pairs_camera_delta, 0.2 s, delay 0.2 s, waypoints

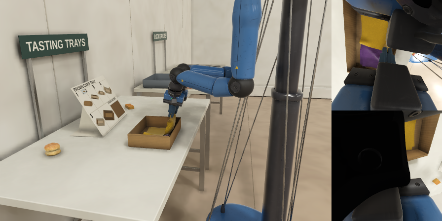R 49 2 1459, -18 93 33, -96 -24 15, 3. L 29 18 1375, -11 82 56, 96 23 -14, 3. Base. Camera 531, -2 -96 -28

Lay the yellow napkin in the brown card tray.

R: position x=+2 y=+5 z=+1 rotation rx=-0.2 ry=+0.2 rz=-0.7 grip=-3 | L: position x=+3 y=+5 z=+1 rotation rx=-0.1 ry=+0.1 rz=-0.3 grip=-2 | base forward=+0 left=+0 turn_left=+0.0
